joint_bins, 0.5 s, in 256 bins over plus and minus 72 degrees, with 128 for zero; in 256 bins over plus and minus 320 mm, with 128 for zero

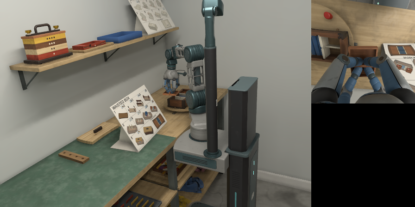R joints 58 -20 -4 109 -11 70 -79, 425 -310 193, 10 1 -99, 61 79 7, 11, tips 0 -14 157, 14 0 157, 0 16 157, -16 0 157. Torso joints 578. Base. Camera -527 1327 817, 52 -78 -35, -85 -52 -9

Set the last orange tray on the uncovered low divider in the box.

134 140 162 103 129 119 119 0 128 128 128 128 128 128 128 128 128 128 128 128 128 128 128 128
